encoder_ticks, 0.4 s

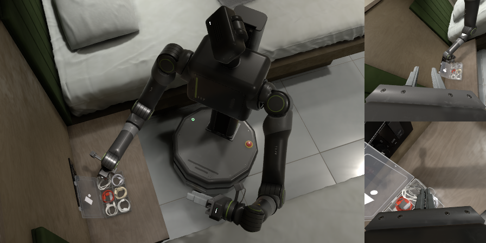R joints 18 17 74 0 -88 -92, 519 -396 86, 6 -28 -96, -100 -4 -5, 2. L joints 56 27 91 -78 89 -92, 574 95 632, 2 -97 -25, -54 20 -82, 33. Torso joints 558. Camera 894 205 1843, -41 -20 -89, -45 89 1
2253,2239,2889,2052,1045,999,2,2680,2353,3078,1157,3063,1006,33,558

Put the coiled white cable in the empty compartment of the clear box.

2242,2270,2905,2151,1068,1147,0,2680,2353,3078,1156,3063,1006,33,558
